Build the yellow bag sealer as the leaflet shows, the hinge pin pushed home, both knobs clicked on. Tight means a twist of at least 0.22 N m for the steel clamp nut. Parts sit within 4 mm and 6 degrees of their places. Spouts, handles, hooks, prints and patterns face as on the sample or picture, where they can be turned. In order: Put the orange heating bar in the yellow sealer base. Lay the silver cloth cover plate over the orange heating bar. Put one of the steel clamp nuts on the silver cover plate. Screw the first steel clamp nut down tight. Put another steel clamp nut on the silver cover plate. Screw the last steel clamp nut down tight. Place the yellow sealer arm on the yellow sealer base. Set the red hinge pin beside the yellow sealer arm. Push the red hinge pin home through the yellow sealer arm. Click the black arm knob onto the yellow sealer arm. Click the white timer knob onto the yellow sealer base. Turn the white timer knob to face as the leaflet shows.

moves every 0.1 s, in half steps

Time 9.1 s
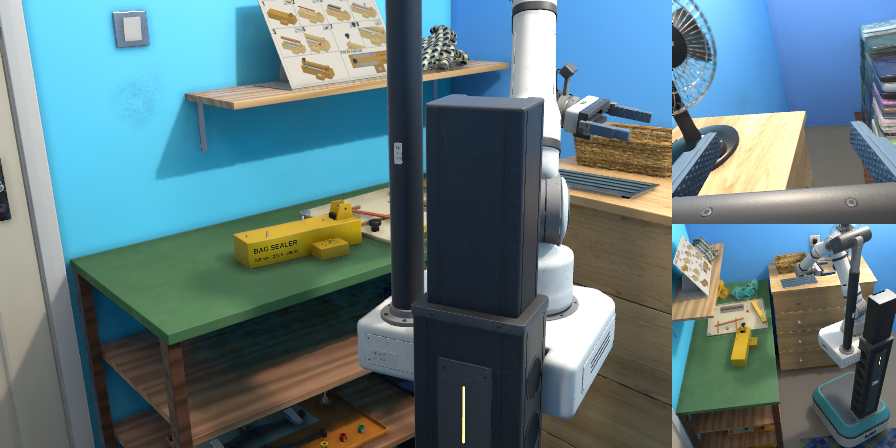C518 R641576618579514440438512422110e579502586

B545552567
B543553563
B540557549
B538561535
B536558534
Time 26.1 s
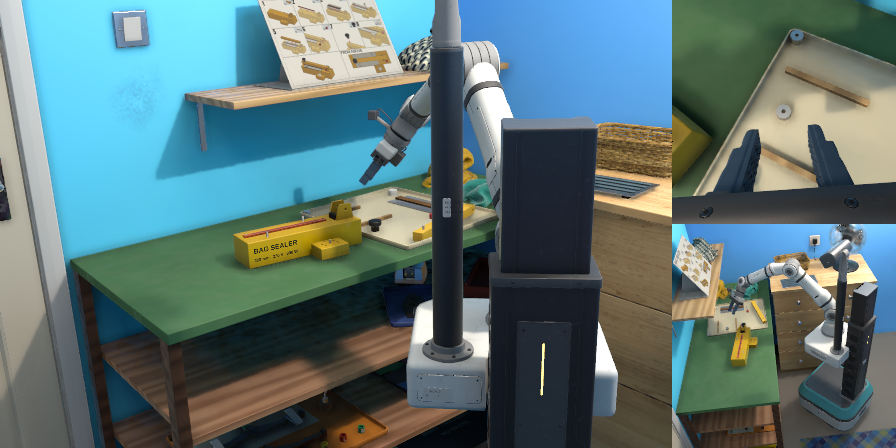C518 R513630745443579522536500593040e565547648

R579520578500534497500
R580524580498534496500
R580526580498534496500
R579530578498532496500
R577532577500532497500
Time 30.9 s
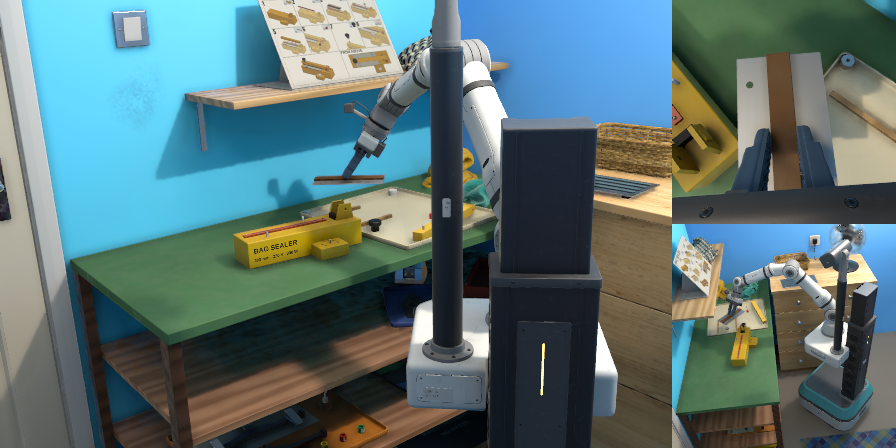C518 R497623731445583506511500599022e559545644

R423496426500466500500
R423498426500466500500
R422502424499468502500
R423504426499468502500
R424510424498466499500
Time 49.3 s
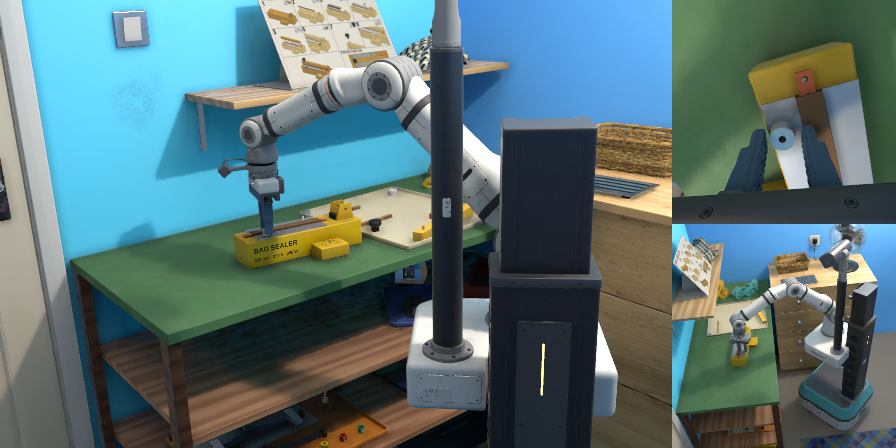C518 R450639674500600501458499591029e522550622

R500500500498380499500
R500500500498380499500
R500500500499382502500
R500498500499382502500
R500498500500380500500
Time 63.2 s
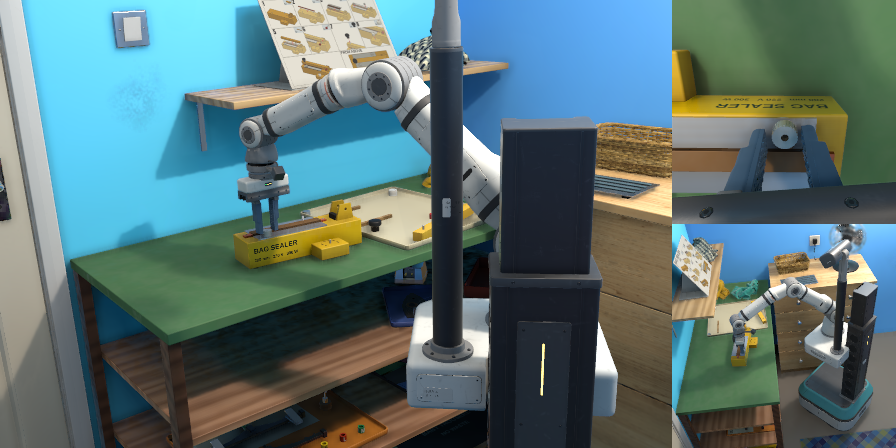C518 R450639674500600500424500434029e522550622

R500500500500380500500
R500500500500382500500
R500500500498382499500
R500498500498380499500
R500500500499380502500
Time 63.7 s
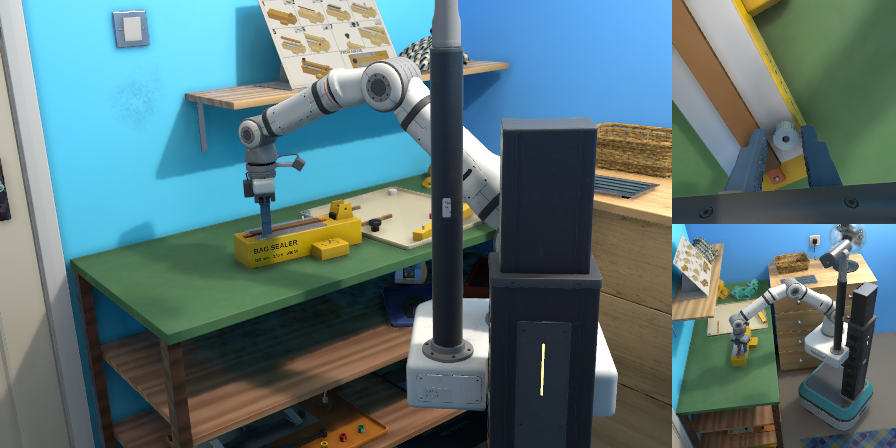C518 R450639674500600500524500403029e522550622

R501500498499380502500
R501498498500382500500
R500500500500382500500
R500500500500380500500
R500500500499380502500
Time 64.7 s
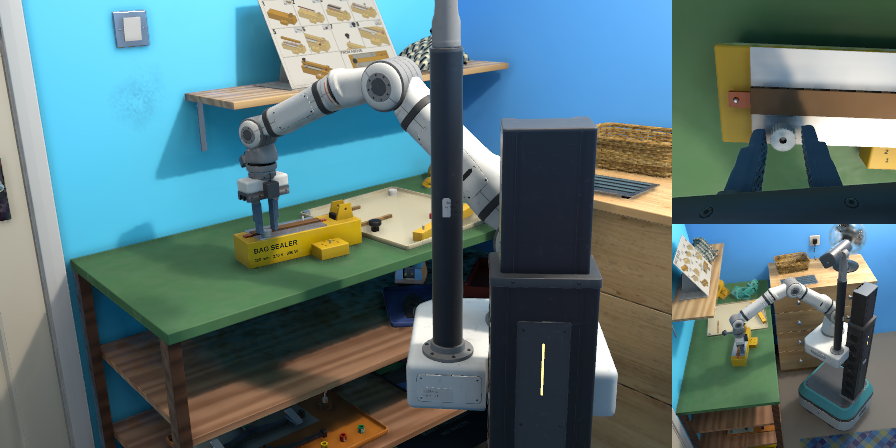C518 R450639674500600500578500562029e522550622

R500498500500480500500
R500500500500490500500
hold
hold
hold
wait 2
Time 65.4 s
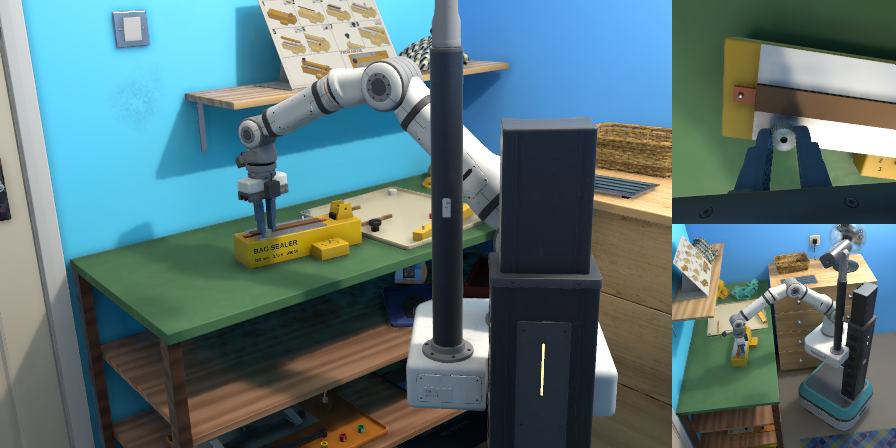C518 R450639674500600500574500568019e522550622

R502500501500550500500
R502500501500600500500
R502500501500620500500
R502500501500620500500
R500500500500620500500
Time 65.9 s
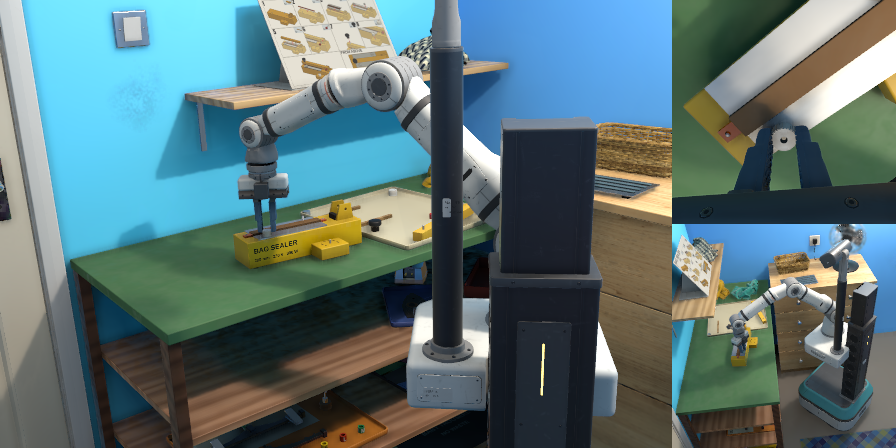C518 R450639674500600500599500484019e522550622

R500500500501620498500
R500500500501620498500
R500500500501620498500
R499500502501620498500
R499500502501620498500
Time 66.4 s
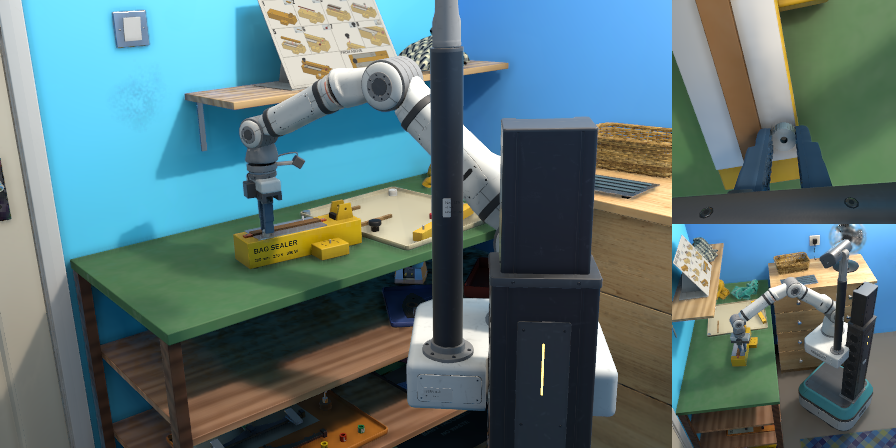C518 R450639674500600500530500405019e522550622

R499500502500620500500
R499500502502622501500
R498500503502622501500
R498500503503620500500
R499500504501620498500
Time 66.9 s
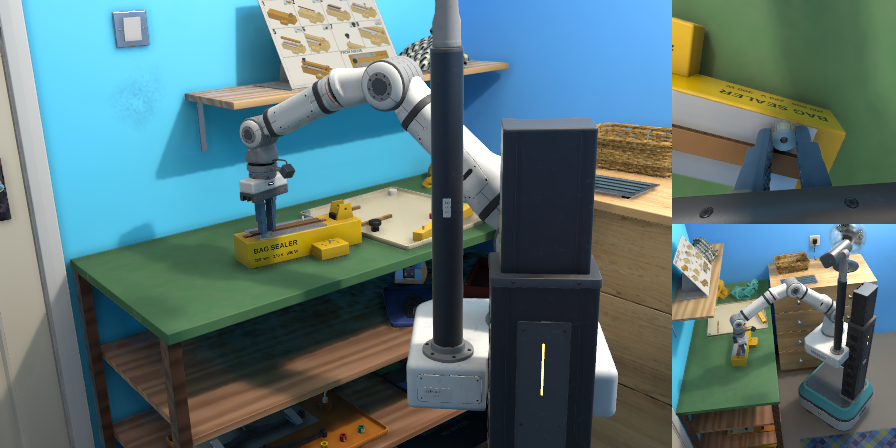C518 R450639674500600499428499430019e522550622

R499500504501620498500
R499500504503620500500
R499500504504620498500
R501500506502620497500
R501498506501622498500
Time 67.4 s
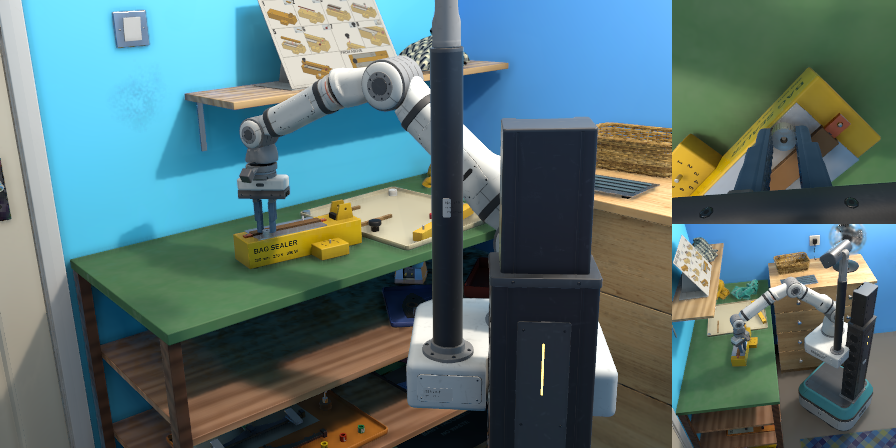C518 R450639674499600500406499533019e522550622

R502498504501622498500
R502498504501620498500
R502498504500620497500
R502498504500620497500
R502498504500620497500
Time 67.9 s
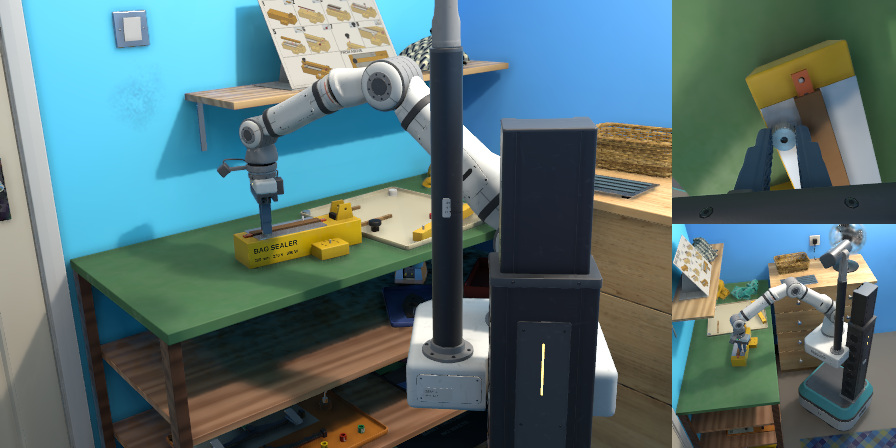C518 R450639674500600500487500599019e522550622

R502498504500614497500
R503498502500584500500
R503498502500548500510
R503498502500514500500
R503498502500486500500
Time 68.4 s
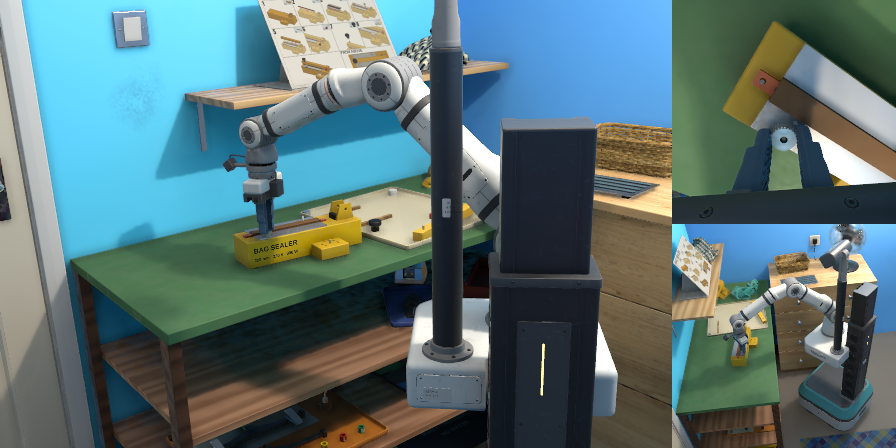C518 R450639674500600500537500593026e522550622

R502498501500442500500
R498500499500404500500
R498500499500384500500
R500500500500382500500
R500500500500382500500
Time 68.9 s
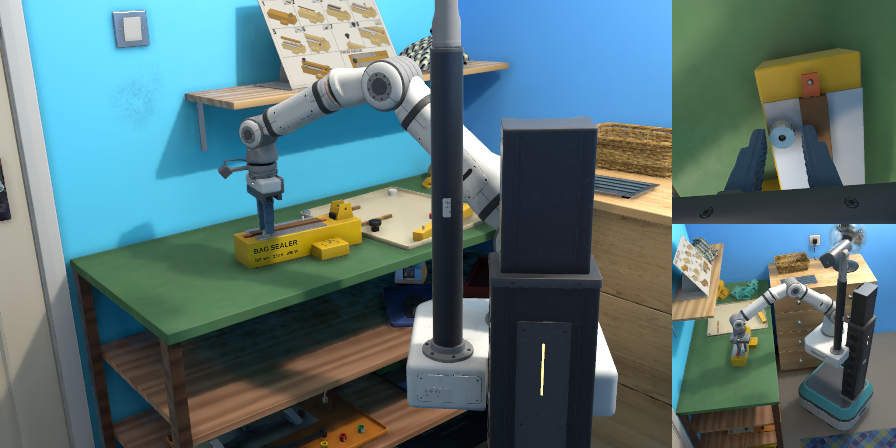C518 R450639674500600500459500591029e522550622

R500500500498380499500
R500500500498380499500
R500500500499380502500
R501498498499382502500
R501498498500382500500
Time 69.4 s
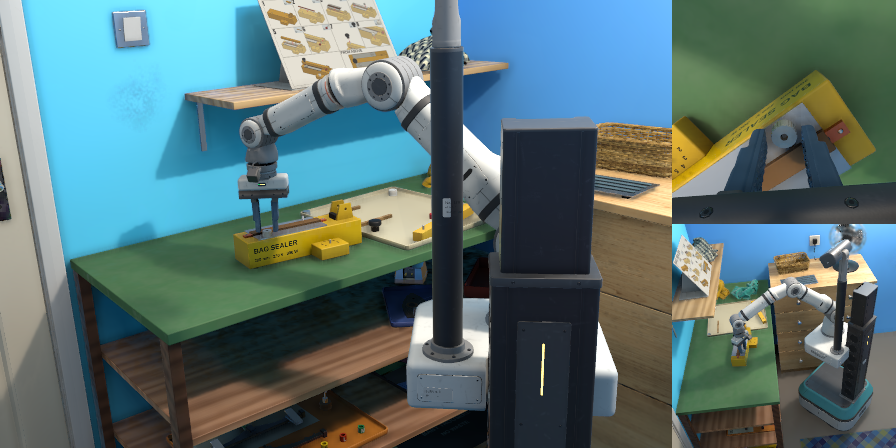C518 R450639674500600500400500494029e522550622

R500500500500380500500
R500500500500380500500
R502500501500382500500
R500500500500382500500
R500500500498380499500
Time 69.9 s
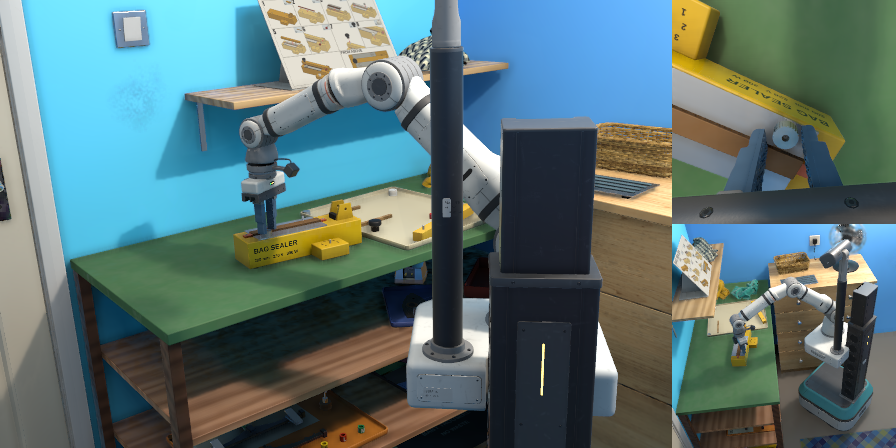C518 R450639674500600500459500409029e522550622

R500500500498380499500
R500500500499382502500
R500498500499382502500
R500498500500380500500
R500500500500380500500
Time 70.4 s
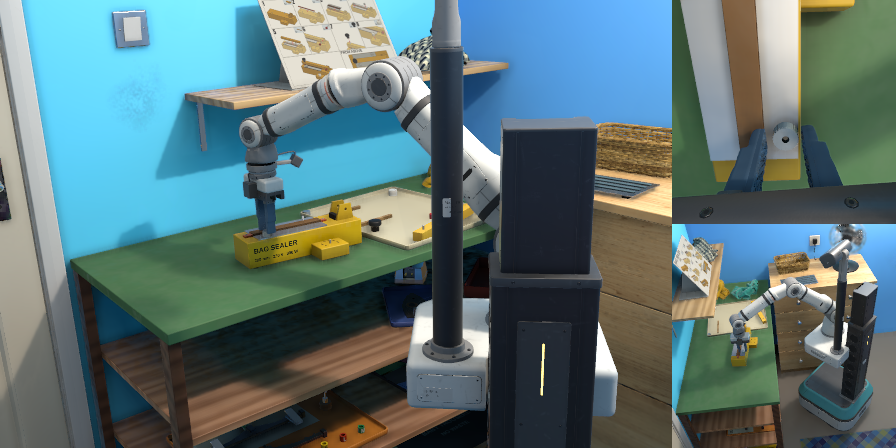C518 R450639674500600500563500422029e522550622

R500500500500382500500
R500500500499382502500
R500500500499380502500
R500500500500380500500
R500498500500380500500
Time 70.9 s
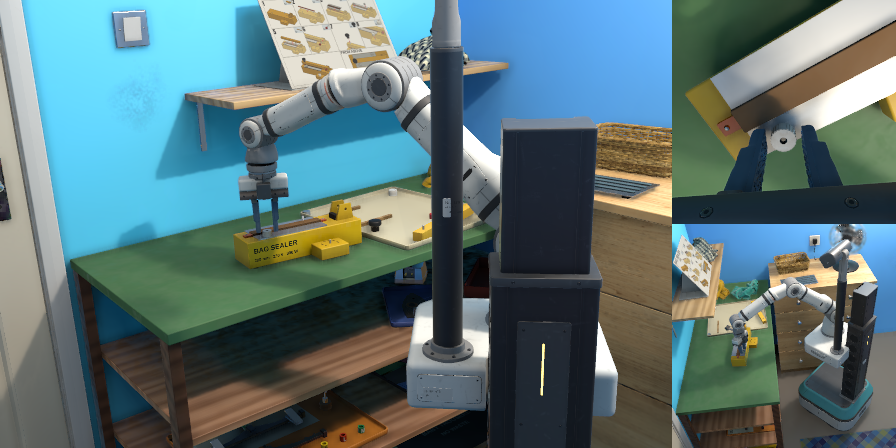C518 R450639674500600500598500520029e522550622

R500498500500388500500
R500500500499420502500
R501500498499456502471
R500500500500480500500
R500498500500492500500
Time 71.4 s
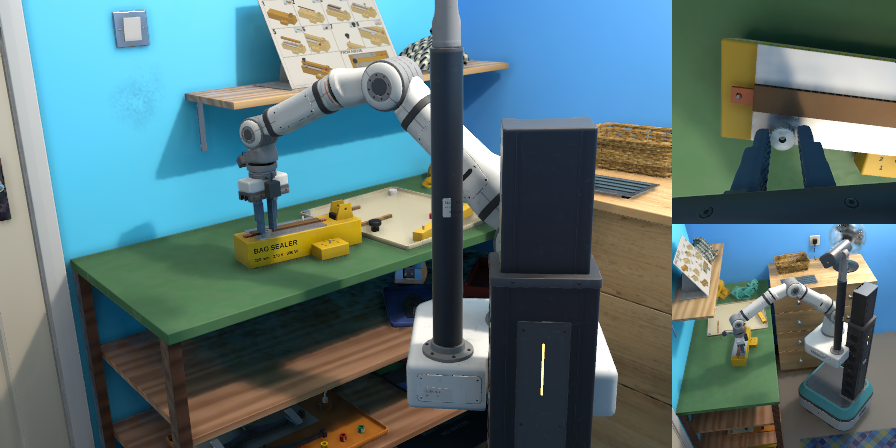C518 R450639674500600500575500567020e522550622

R500500500500496500500
hold
hold
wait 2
R502500501500550500500
R502500501501600498500
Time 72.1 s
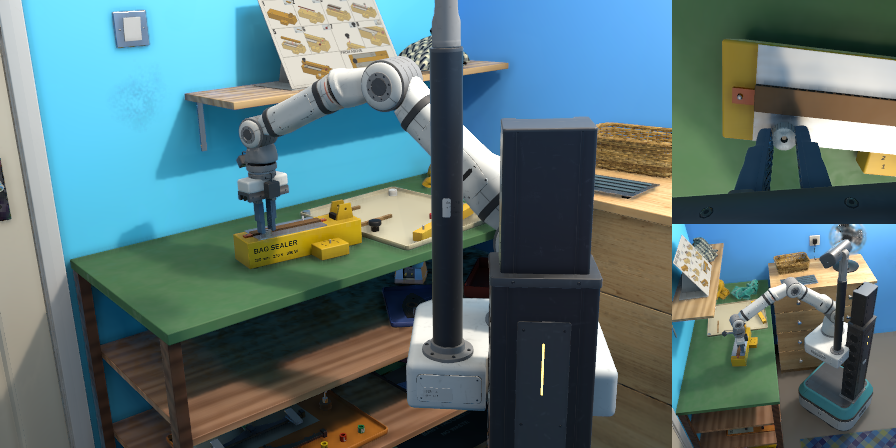C518 R450639674500600500582500557019e522550622

R502500501501620498500
R502500501501620498500
R502500501501620498500
R502500501501620498500
R500500500501622498500
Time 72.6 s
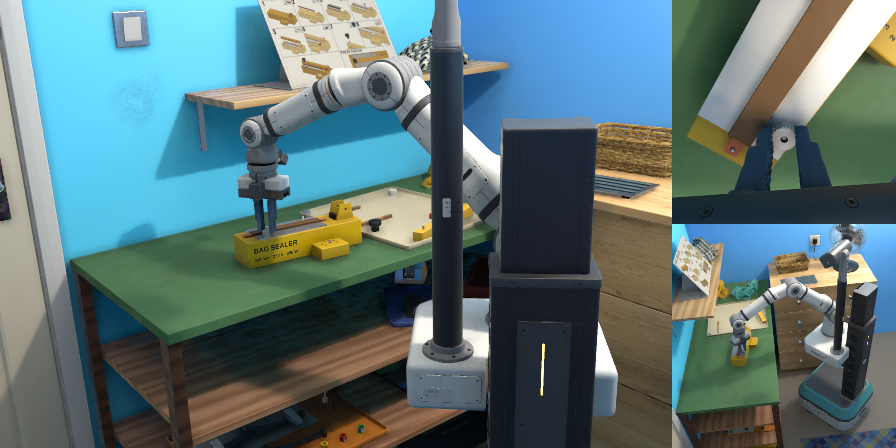C518 R450639674499600500593501463019e522550622

R500500500501622498500
R500500500500620497500
R500500500500486500500
hold
hold
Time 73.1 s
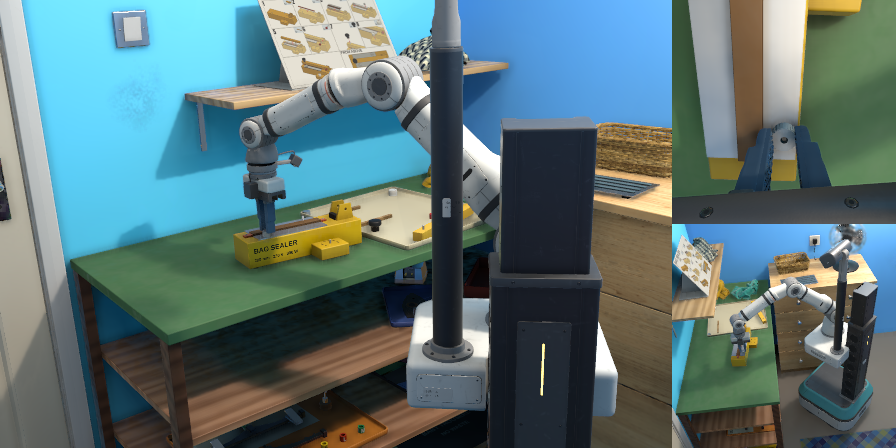C518 R450639674500600500562500422019e522550622

hold
hold
R500500500500512500500
R500500500500526500500
R500500500500522500500
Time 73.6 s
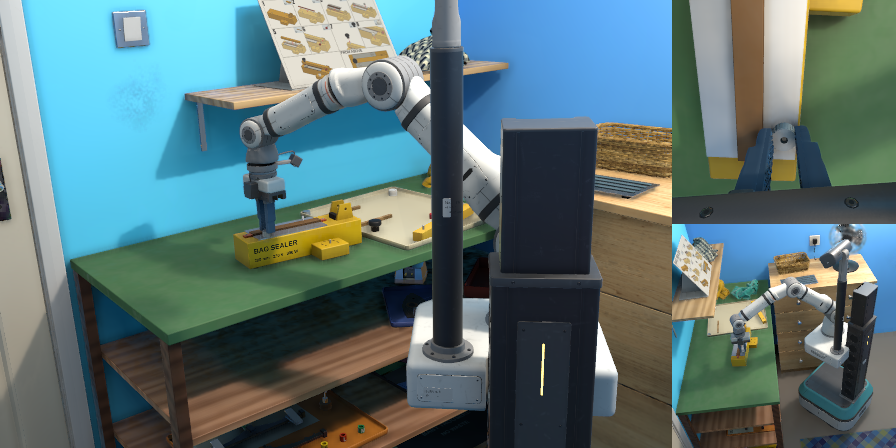C518 R450639674500600500558500418019e522550622

hold
hold
R500500500500516500500
R500500500500526500500
R500500500500520500500
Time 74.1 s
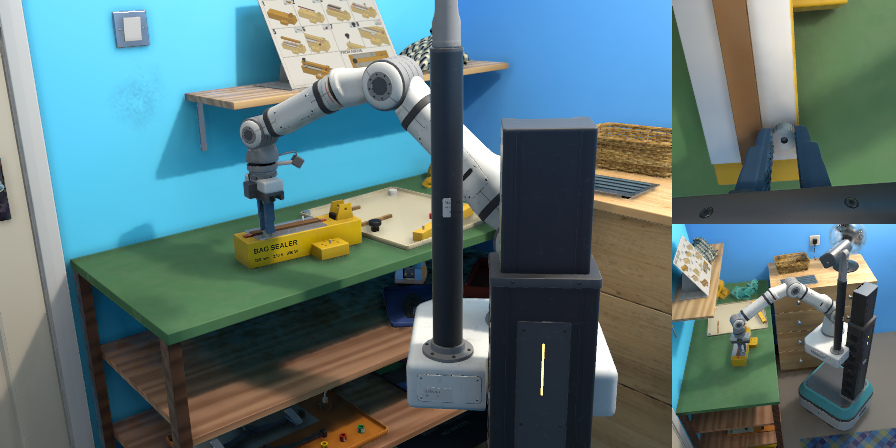C518 R450639674500600500548500412019e522550622

hold
hold
R499500502500504500511
hold
hold
hold
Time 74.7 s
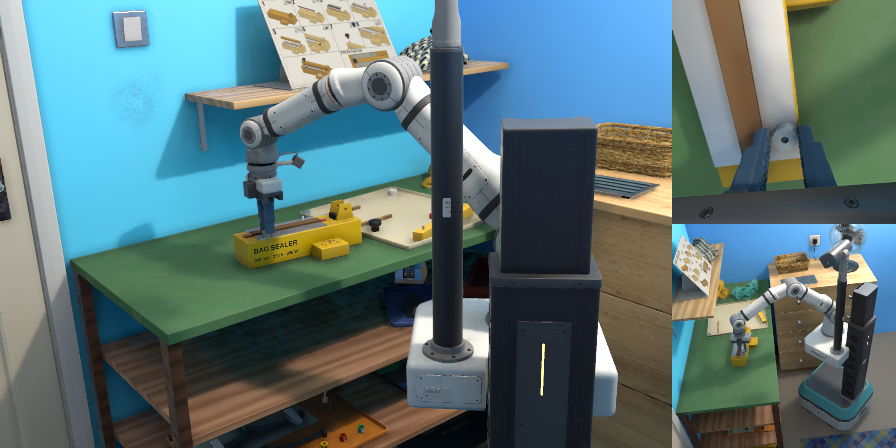C518 R450639674500600500545500411028e522550622

hold
hold
hold
hold
R501492498
R500482500502500501500
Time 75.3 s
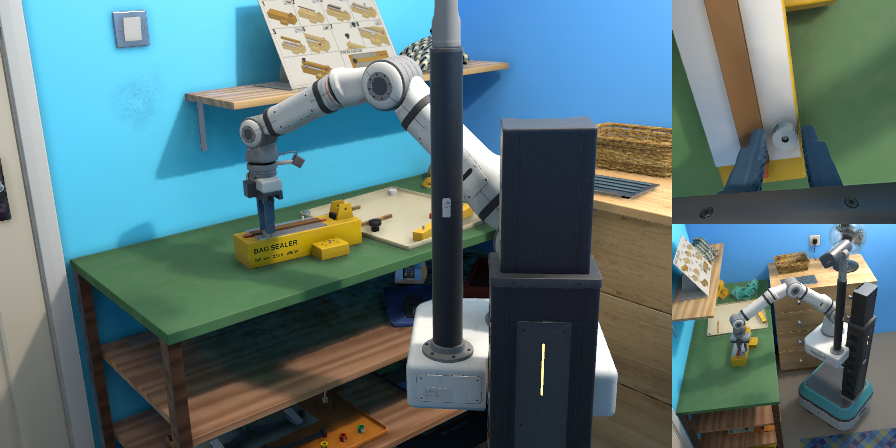C518 R450638674500600500544500410030e522550622

R499472512507498500500
R499468532517494497500
R498474560532490497500
R497480588548486496471
R498492610558478496500
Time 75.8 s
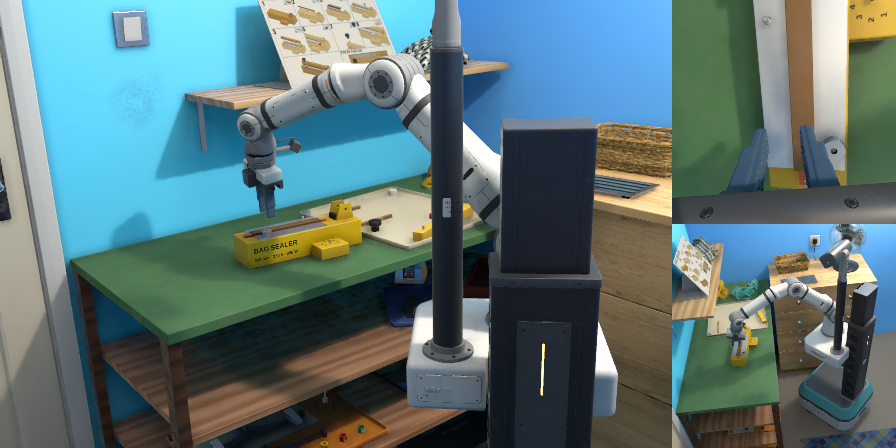C518 R450632689501596528552523418022e523549621

R498500623563470492500
R502506626563464489500
R502506618558460488500
R506506609551456488500
R510506604546452489500
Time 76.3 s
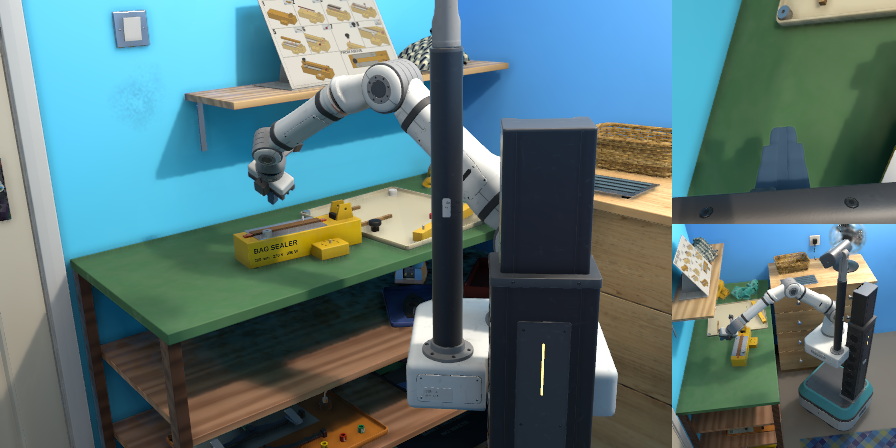C518 R451633720491571570578549460000e522552625

R513508597537450487500
R518510590531448485500
R521512583526448485500
R526516576520448483500
R528516566514450481500
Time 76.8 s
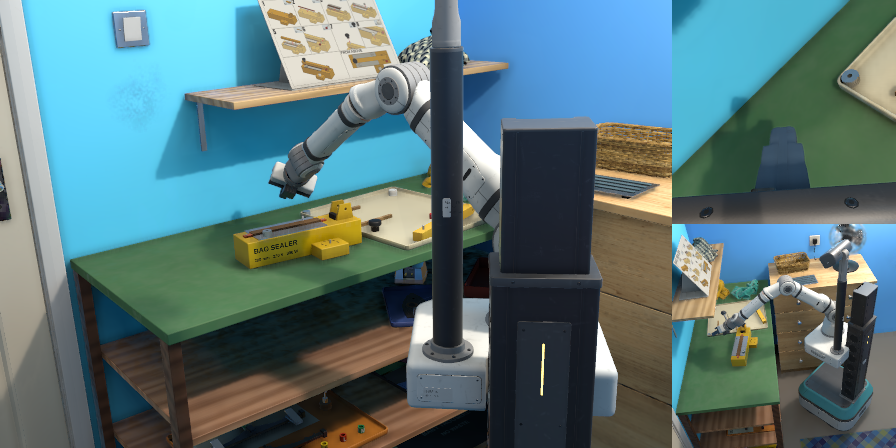C518 R457636742465557575591540512000e529554636

R530516557511454481500
R534516552509454477500
R542520551507454470500
R544520548505456469500
R542520541504460468500
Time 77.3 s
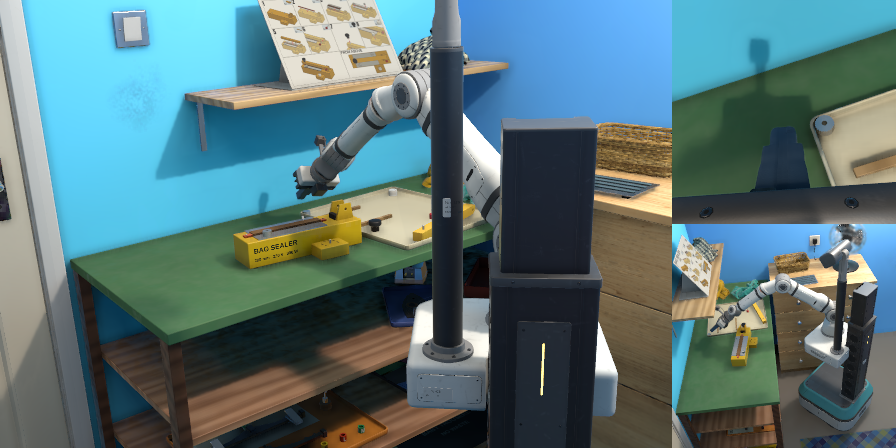C518 R467642755451563561584516551000e538559648

R537522535503466470500
R532524531501474471500
R522522524501482478500
R508514516501492488500
R501508508501496496500
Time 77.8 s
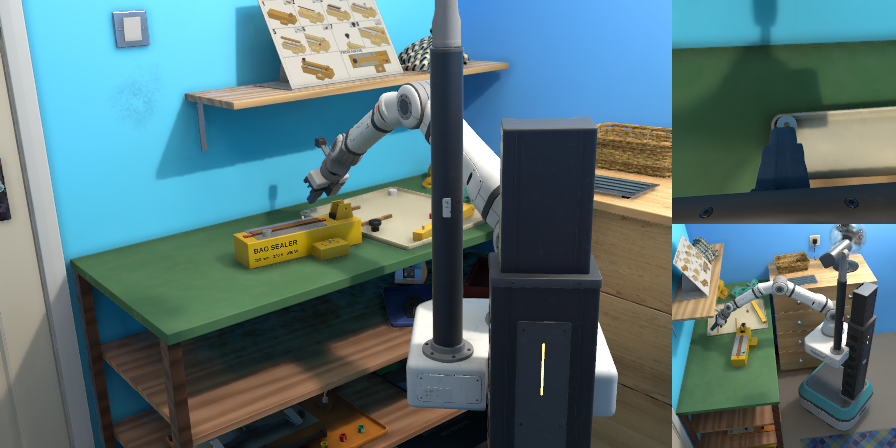C518 R473647761454572553576500565000e540566655

R499502504
hold
hold
hold
R490506513
R480512527
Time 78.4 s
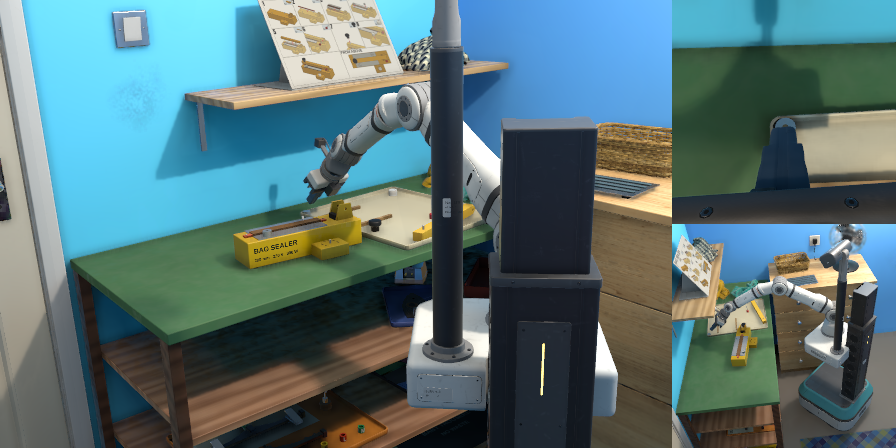C518 R473648762454572553575500566000e540568656

R476518529
R482516521
R490514510
R496512505
R500510500
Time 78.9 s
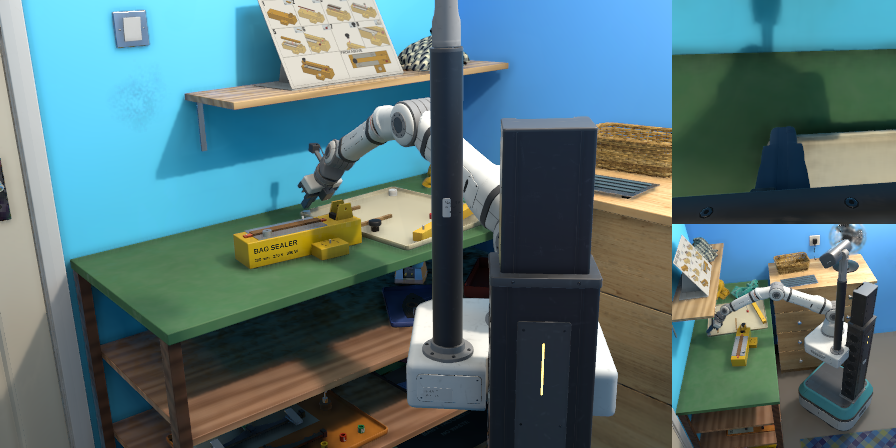C518 R469652767454572552575500566000e537576659

R500506500
R500504500
hold
hold
R501502498
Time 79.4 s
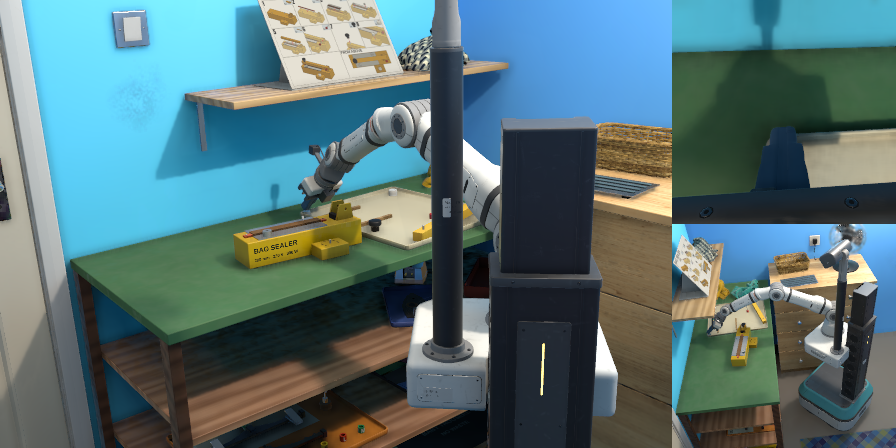C518 R469653767454572553575500566000e537577660

R501504498
R500504500
hold
hold
R503502500
R507502500
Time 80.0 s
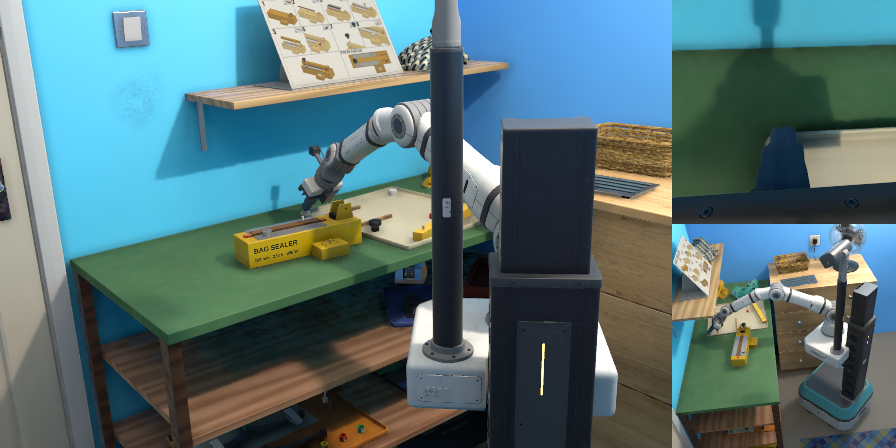C518 R469654767454571553575500566000e537577660

R515502504
R521504505
R524504505
R524502505
R519502504
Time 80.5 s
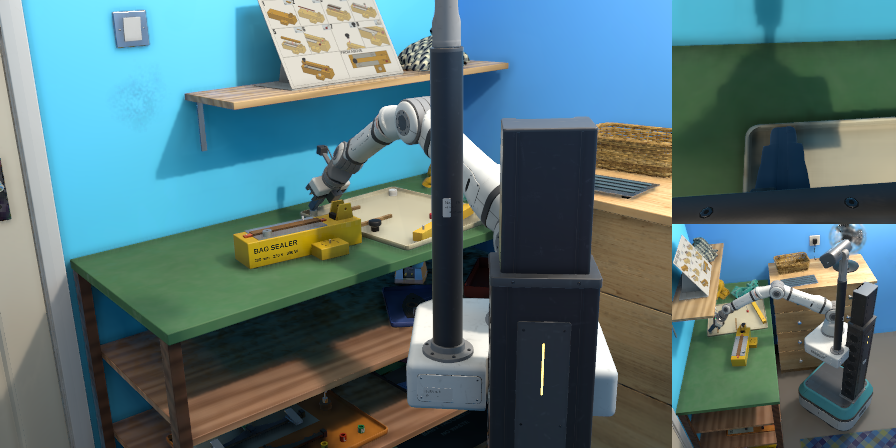C518 R475654768454571553575500566000e540575660

R515502504
R509496502
R503490500498500499537
R500482500
R500480500
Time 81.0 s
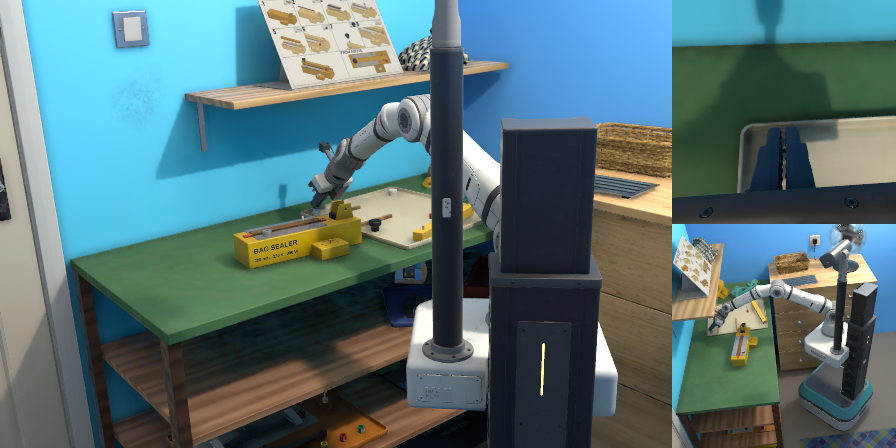C518 R476652769454572552575500566008e541574660

R500488500
hold
R500498500
R500498500
hold
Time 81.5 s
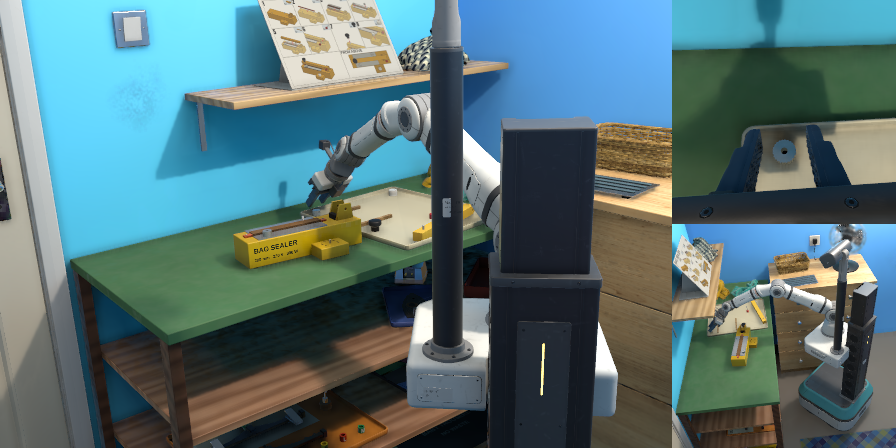C518 R476651769454572552575500566037e541574660

hold
R500502500
R500502497
R500504497
R500506497500502500490
R500518500
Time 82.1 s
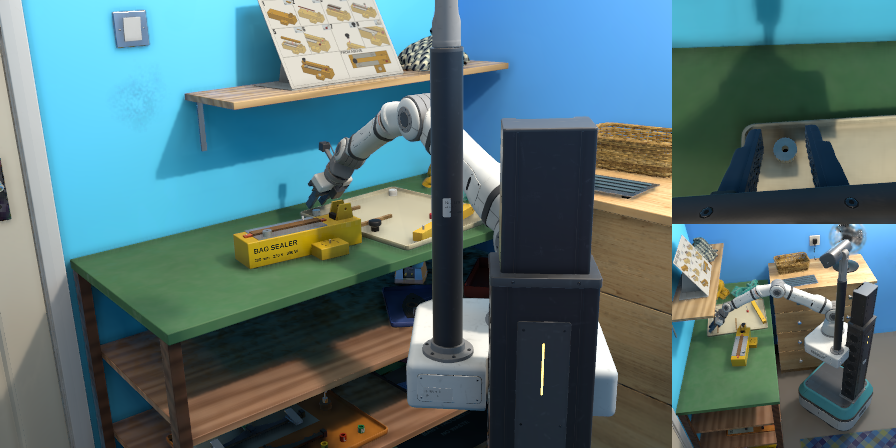C518 R476652768455572552576500565031e541574660

R500526500
R500520500
hold
hold
R500500500500500500473
hold
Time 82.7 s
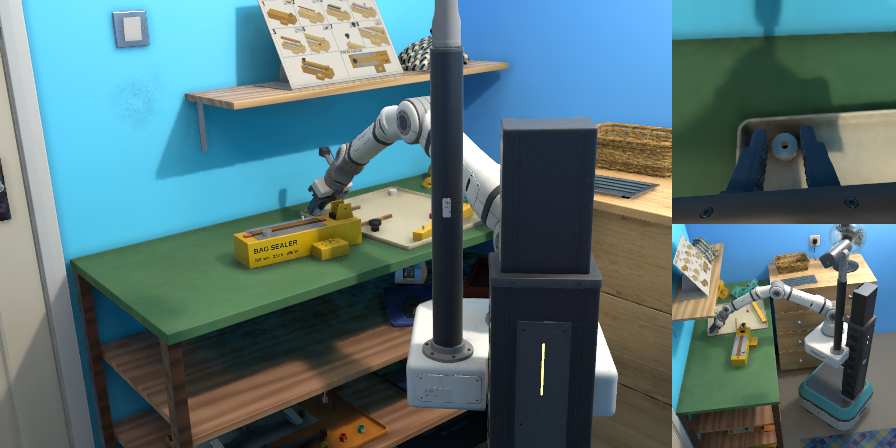C518 R476655768455572552576500565027e540575661

hold
hold
hold
hold
R500492500
R501482498
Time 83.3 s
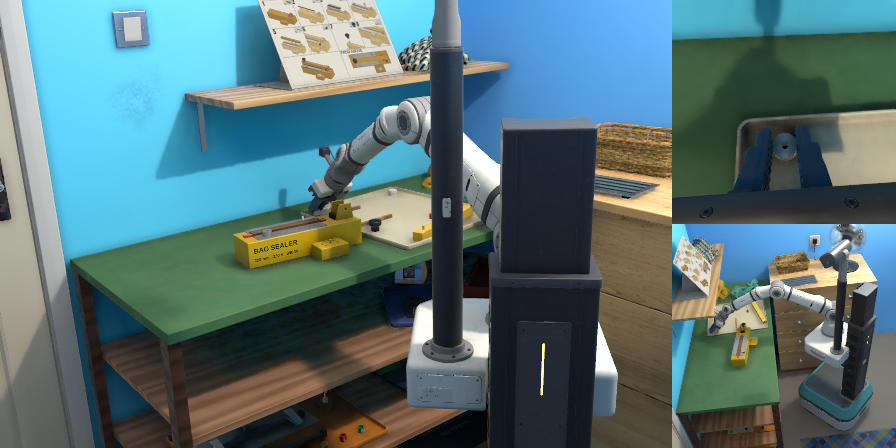C518 R476655768455572552576500565020e540575660

R500468490500500503500
R498456479501500506500
R494444461501504508500
R493442442502506511500
R490446423502510514500
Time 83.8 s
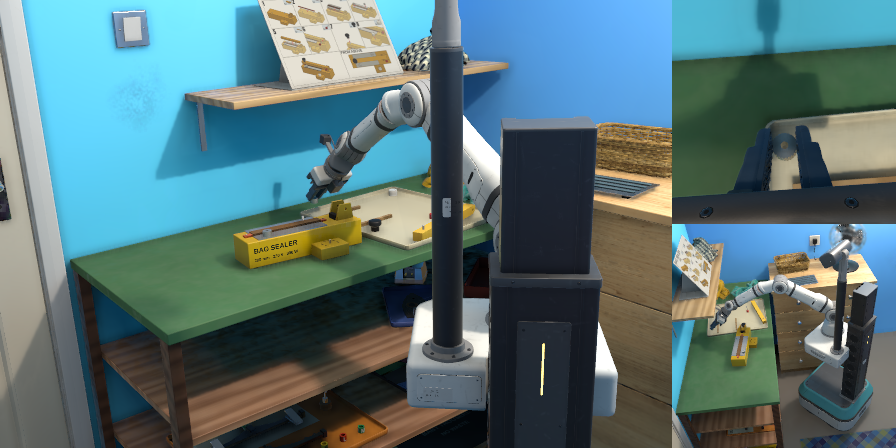C518 R475643761452569554577504563020e542563653

R491454411502512514500
R492462410503514510500
R493468412502516504500
R493476412502518501500
R495480406501518498500
